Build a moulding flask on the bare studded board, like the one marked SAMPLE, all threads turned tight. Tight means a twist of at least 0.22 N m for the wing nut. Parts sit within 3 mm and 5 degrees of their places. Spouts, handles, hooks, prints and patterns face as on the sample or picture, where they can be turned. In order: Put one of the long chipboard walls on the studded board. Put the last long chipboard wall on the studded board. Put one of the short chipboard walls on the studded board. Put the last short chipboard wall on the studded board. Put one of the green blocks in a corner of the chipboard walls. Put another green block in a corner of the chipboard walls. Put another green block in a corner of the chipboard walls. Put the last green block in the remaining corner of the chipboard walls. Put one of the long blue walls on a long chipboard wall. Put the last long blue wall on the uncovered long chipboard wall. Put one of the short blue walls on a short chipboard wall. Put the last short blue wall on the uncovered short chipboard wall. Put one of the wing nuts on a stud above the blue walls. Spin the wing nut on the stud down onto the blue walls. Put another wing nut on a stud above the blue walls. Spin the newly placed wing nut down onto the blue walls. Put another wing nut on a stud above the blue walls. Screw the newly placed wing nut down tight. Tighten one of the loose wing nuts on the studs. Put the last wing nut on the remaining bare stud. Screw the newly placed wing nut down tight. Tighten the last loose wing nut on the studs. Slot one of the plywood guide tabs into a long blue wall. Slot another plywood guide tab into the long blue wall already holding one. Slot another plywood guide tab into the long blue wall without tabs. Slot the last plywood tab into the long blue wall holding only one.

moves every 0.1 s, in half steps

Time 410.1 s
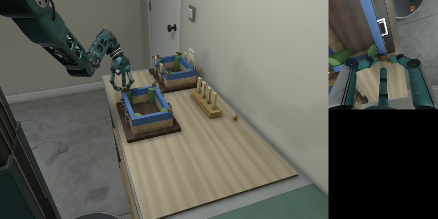C534 R448647511500600500412500548032t500477652i523513654m480511652e423592454

hold
Rt500500501i485491494
Ri484491493
R497498497500502500500t500496500i487492493m497502500
R494500497500492500500t500492500i489494493m495503500
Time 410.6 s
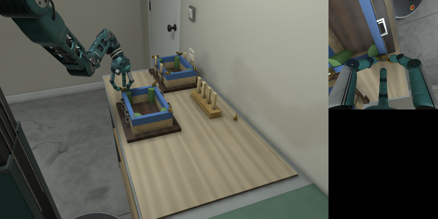C534 R448647511500600500412500548033t500477652i523513653m479512652e423592454

R494500497500482500500t500491500
R497498497501474499500t500492501
R497494497501472499500t500493501i493496496
R500480497501482501500t500494501
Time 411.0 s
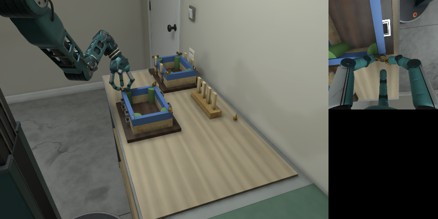C534 R447647511501600500405501530037t500469652i518510649m475514652e421594451

R503466500t500493501i500500499m497502501
R506466503500492500500t500493500i505503500m495503500
R510476504500482500500t500498500i511506503
R521484506500470500500t500502500i511506504
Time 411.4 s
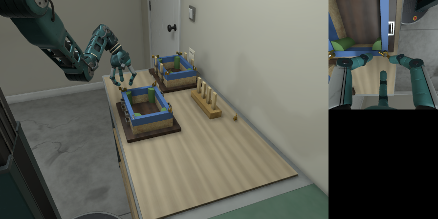C534 R449640511500600501402500520048t500463653i524514650m471517652e422595450

R536488508500458500500
R547492511500452500500
R556496513500448500500
R559498516500448500500i501501500
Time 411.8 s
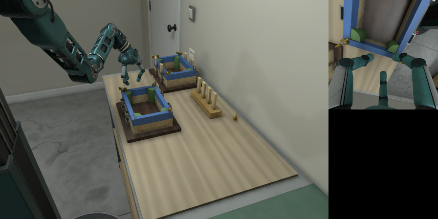C534 R459639514499600500401499483051t500466653i529517652m470517652e426595449

R559498516501448499500
R556500516501448499500
R553502513500448500500
R547504511500452500500
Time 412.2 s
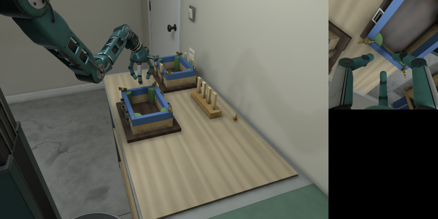C534 R472639517500600499416499446052t500466653i530517652m470517652e433595448

R539506508503458500500
R524506506503468500500
R511506502500478500500
R504504501
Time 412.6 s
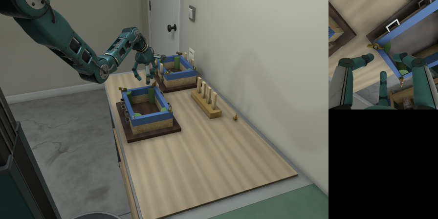C534 R476640518499600500429499429052t500466653i530517652m470517652e436594447

hold
R500500500501500499500
hold
hold
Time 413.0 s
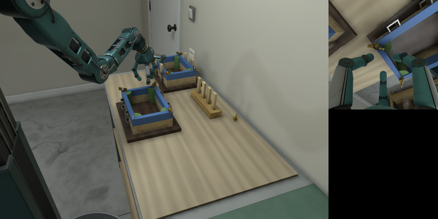C534 R476640518500600500429500429052t500466653i530517652m470517652e436594447

R499506499
R497514500
R497522500
R500524500
